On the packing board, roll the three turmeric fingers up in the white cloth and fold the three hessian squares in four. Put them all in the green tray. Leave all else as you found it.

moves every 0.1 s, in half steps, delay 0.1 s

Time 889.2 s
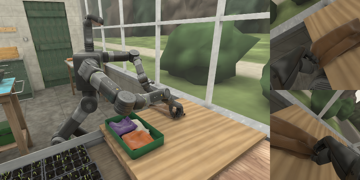C521 R566645497505600503591494541007t515535624i521559625m504553625r488554622l472556610e485587431 L530646547486593466421469447001t515463625i521449626m504445626r487448621l472443609e497561620

Rt500505500i500496500m500495500r500494499l500494500 L496496499t500495500m500505500r500505500l500505500
Rt500505500i500496500m500495500r500495499l500495500 Lt500494500m500506500l500505500
Rt500505500i500495500 Lt500493499m500506499l500505500
Rt500507500i500495500 Lt500492499
Rt500509499i500494499 Lt501493498m500502499
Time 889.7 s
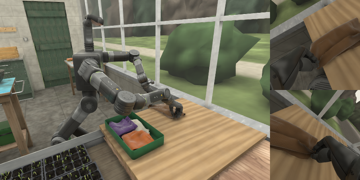C521 R566645497505600503591494541000t515538626i521554626m503549626r488547621l472549610e485587431 L529646547486593466421469447000t515460626i522450625m504450626r487453621l472450609e497561620

Rt500504499i500493499 Lt501489496i499505498m500503498
Rt501506498i500495499 Lt501487495i499507498m500504498
Rt501511496i500495498m501495498
Rt501516495i499494497m501495497
Rt501517495m501494497
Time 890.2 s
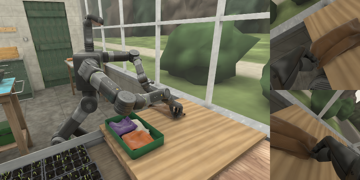C521 R566645497505600503591494541000t515539626i521552626m504549627r488547621l472549610e485587431 L529646547486593466421469447000t515457625i522449626m504451626r487453621l472451609e497561620

hold
hold
hold
R498494502 L498494502501500496500
R500490502500500498500 L498490502504500491500
R500486502 L498486502508500486500
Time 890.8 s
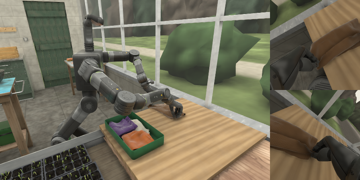C521 R566644497506600503591494541000t515540626i521553626m504550627r488547621l472549610e485587431 L529645547489594467420472447000t515457625i522450626m504451626r487453621l472451609e497560619

R502482502501500496500 L501482504509502484500
R503480504 L501480504511502482500
R503482504501500496500 L501482504511500482500
R503482504 L501482504511500482500
R502482502502500498500 L503482504511500482500
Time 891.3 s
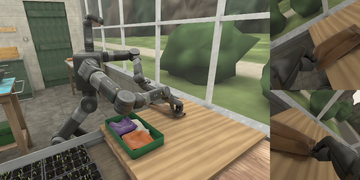C521 R567640498509600503591491541000t515540626i521553626m504550627r488547621l472549610e485586431 L531641548504597477416491446000t515457625i522450626m504450626r487453621l472451609e499557616

R503482504501500496500 L503482504511502482500
R503482506501500496500 L501482504511502482500
R505482505501500496500 L503482506509500484500
R507482507 L505482507509500484500
R510478508502500498500 L510478510508502486500
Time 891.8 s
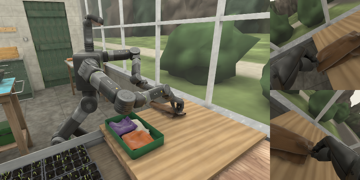C521 R569636499512599505590487541000t515540626i521553626m504550627r488547621l472549610e486585431 L533636550520597486416510446000t515457625i522450626m504450626r487453621l472451609e500554611

R514476509503502495500 L515476513504504489500
R519474513 L520474517502504491500
R521474516501500496500 L524472518501504494500
R524474518 L526474517
R523476516501500496500 L526474517499504496500
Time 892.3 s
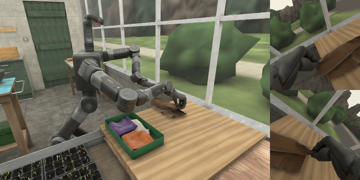C521 R575630502515599507590484540000t515540626i521553626m504550627r488547621l472549610e489584434 L539630554526596488415517449000t514457625i522450626m504450626r487453621l472451609e498549615

R523474516 L524474518501504496500
R523476514501500496500 L524474520501504496500
R525476515501500496500 L526476519499504496500
R526478517501500496500 L526480519499504496500
R529482521 L530482521499504496500
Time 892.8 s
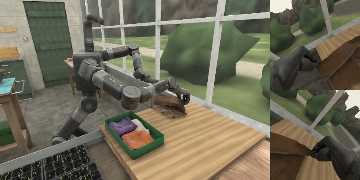C521 R582624506518598508589480540000t515540626i521553626m504550627r488547621l472549610e493583439 L547624558529595487414520453000t514457625i522450626m504450626r487453621l472451609e496545620

R529486521 L532484520498504498500
R530488521e527486532 L533488522496502499500
R530492519498500502500e527486533 L531494523496502499500
R532496520 L531498523496504501500e493498518
R533498522 L533498524494504501500e494498513
